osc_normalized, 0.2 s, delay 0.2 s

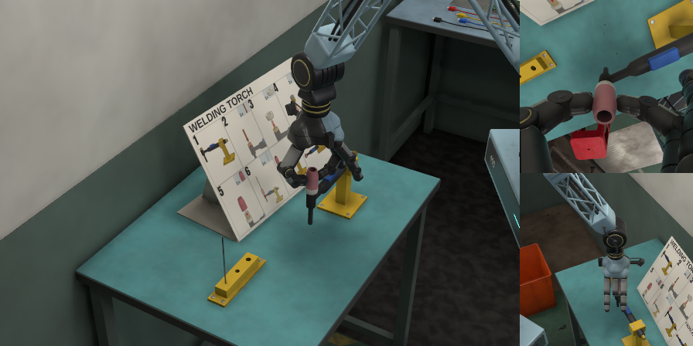R 536 -138 175, 1 0 -100, -87 -50 -1, 23, tips 0 -26 158, 30 97 176, 0 20 160, -30 101 174. Camera 631 1298 1196, 1 -82 -57, -100 -1 0

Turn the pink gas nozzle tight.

[-0.001, 0.007, 0.005, 0.001, -0.006, -0.208, 0.89, 0.000, 0.000, 0.000, 0.000, 0.000, 0.000, 0.000, 0.000, 0.000, 0.000, 0.000, 0.000]
